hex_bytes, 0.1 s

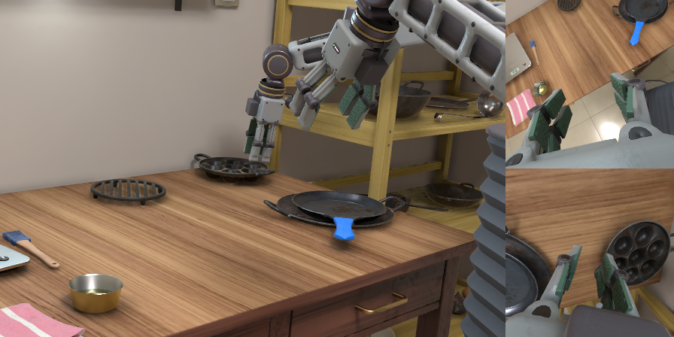R 42 394 1890, -13 98 15, -29 -18 94, 38. L 123 171 1138, -27 84 48, 87 0 49, 75. Camera 499, 2 23 97, 100 -8 0

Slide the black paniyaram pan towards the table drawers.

8098588277C37BE7CCA8E801800800800800800546
